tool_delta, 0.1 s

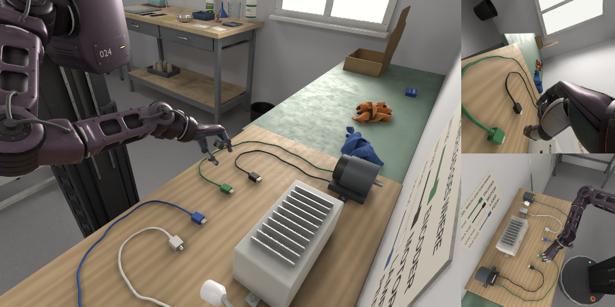R -10 434 581, 51 84 -19, 64 -23 73, 27, tips 12 12 105, 12 66 105, 5 37 62, -8 34 55, -18 33 50. Camera 537, 2 59 80, 100 -3 0

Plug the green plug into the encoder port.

R514476522507485485500t500500500i500500500m500500500r500500500l500500500
